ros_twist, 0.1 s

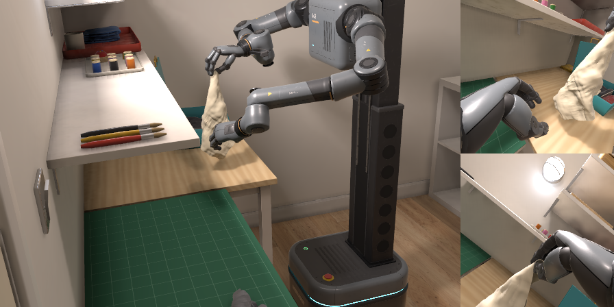R 547 -15 1147, 60 5 -80, 79 8 60, 0, tips 16 46 120, 24 55 124, 6 56 124, -13 52 121. L 559 187 962, -22 -68 -70, -94 35 -5, 40, tips 17 -18 124, 26 -75 125, 6 -75 125, -15 -75 121. Base. Camera 957 1779 1581, -23 -90 -38, -96 27 -6

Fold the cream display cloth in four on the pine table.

right_twist: {linear: {x: 0.000, y: 0.000, z: 0.000}, angular: {x: 0.00, y: 0.00, z: 0.00}}
right_gripper: {position: 0.000}
right_thumb: {thumb_x: 0.000, thumb_y: 0.000, thumb_z: 0.000}
right_index: {index_x: 0.000, index_y: 0.000, index_z: 0.000}
right_middle: {middle_x: 0.000, middle_y: 0.000, middle_z: 0.000}
right_ring: {ring_x: 0.000, ring_y: 0.000, ring_z: 0.000}
left_twist: {linear: {x: 0.000, y: 0.000, z: 0.000}, angular: {x: 0.00, y: 0.00, z: 0.00}}
left_gripper: {position: 0.041}
left_thumb: {thumb_x: 0.000, thumb_y: 0.000, thumb_z: 0.000}
left_index: {index_x: 0.000, index_y: 0.000, index_z: 0.000}
left_middle: {middle_x: 0.000, middle_y: 0.000, middle_z: 0.000}
left_ring: {ring_x: 0.000, ring_y: 0.000, ring_z: 0.000}
cmd_vel: {linear: {x: 0.000, y: 0.000}, angular: {z: 0.00}}
